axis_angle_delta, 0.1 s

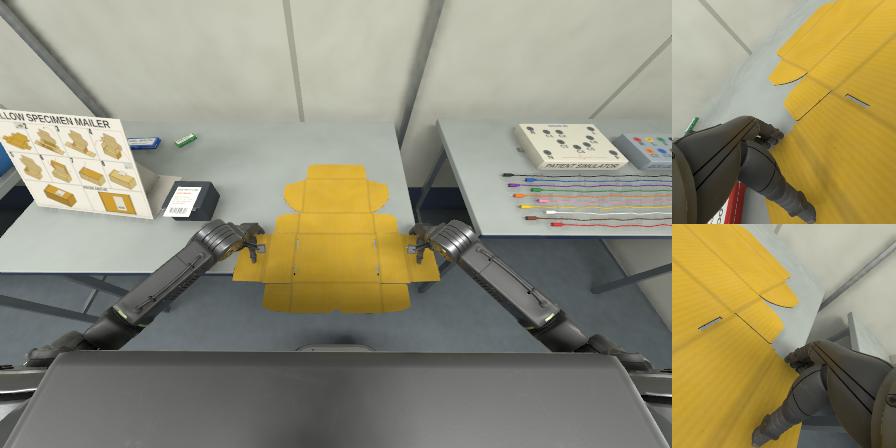R 436 -237 797, -9 0 -100, 100 0 -9, 81, tips 13 -10 103, 17 90 104, 4 90 105, -11 90 102, -24 88 86. L 436 237 796, -9 0 -100, -100 0 9, 81, tips 13 11 103, 18 -89 104, 4 -89 105, -11 -90 102, -24 -88 86. Base. Head 0 57. Camera 121 0 1413, 54 0 -84, 0 -100 0

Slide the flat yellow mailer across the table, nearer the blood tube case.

right position: 0.4 -0.2 1.4; rotation: 0.04 -0.04 1.00 0.5; thumb: 0.0 0.0 0.0; index: 0.0 0.0 0.0; middle: 0.0 -0.1 0.0; ring: 0.0 -0.1 0.0; little: 0.0 0.0 0.0
left position: 0.2 -0.1 1.4; rotation: -0.17 0.99 -0.03 0.3; thumb: 0.0 0.0 0.0; index: 0.0 0.0 0.0; middle: 0.0 0.1 0.0
base: 0.0 0.0 0.0
